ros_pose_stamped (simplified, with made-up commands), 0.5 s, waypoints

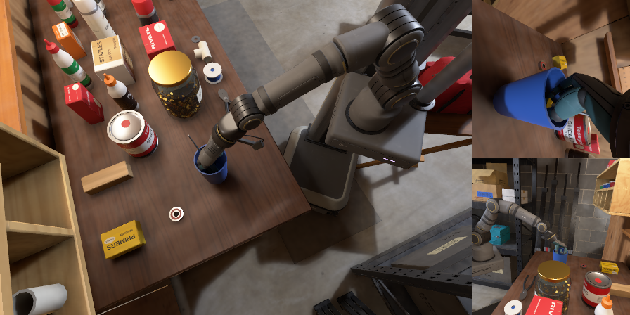R 431 -424 97, -13 -33 -94, 93 -37 1, 12, tips 14 23 105, 14 58 105, 5 38 53. Camera 620 -237 743, -32 -16 -93, -36 93 -4
pose: {position: {x: 0.4314, y: -0.4243, z: 0.0965}, orientation: {x: 0.815, y: 0.551, z: -0.147, w: 0.103}}
gripper: {position: 0.0123}
thumb: {thumb_x: 0.0141, thumb_y: 0.0230, thumb_z: 0.1047}
index: {index_x: 0.0139, index_y: 0.0581, index_z: 0.1055}
middle: {middle_x: 0.0054, middle_y: 0.0377, middle_z: 0.0527}

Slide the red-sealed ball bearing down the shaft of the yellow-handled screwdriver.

pose: {position: {x: 0.4316, y: -0.4236, z: 0.1020}, orientation: {x: 0.815, y: 0.551, z: -0.147, w: 0.102}}
gripper: {position: 0.0146}
thumb: {thumb_x: 0.0140, thumb_y: 0.0214, thumb_z: 0.1047}
index: {index_x: 0.0147, index_y: 0.0595, index_z: 0.1055}
middle: {middle_x: 0.0054, middle_y: 0.0378, middle_z: 0.0526}
